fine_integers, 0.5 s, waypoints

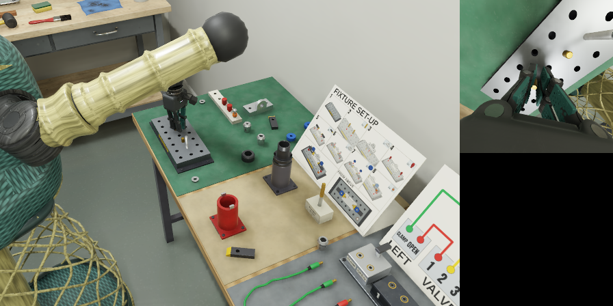R 622 -112 911, -1 -1 -100, -99 -12 1, 11. Camera -216 -1115 1894, 57 50 -66, 66 -75 0
62182,-11247,91128,23481,-20713,-26,1080

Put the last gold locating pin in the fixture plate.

62142,-11206,90047,23475,-20723,-36,2396
